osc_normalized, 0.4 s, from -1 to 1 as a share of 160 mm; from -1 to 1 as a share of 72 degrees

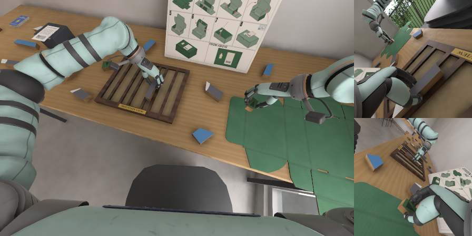R 418 -249 877, 0 0 -100, 58 81 0, 17, tips 12 25 104, 20 55 105, 6 55 105. L 527 123 834, 2 7 -100, 24 97 8, 17, tips 12 -25 104, 20 -55 105, 5 -55 105. Base. Camera 192 3 1239, 41 3 -91, 5 -100 -1

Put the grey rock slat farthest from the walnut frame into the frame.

[0.000, 0.000, 0.000, 0.000, 0.000, 0.000, 0.95, 0.000, 0.000, 0.000, 0.000, 0.000, 0.000, 0.000, 0.000, 0.000, -0.001, -0.004, -0.026, -0.044, 0.009, 0.000, 0.94, -0.013, 0.038, 0.012, 0.006, -0.021, 0.006, 0.004, -0.025, 0.009, 0.000, 0.000, 0.000]
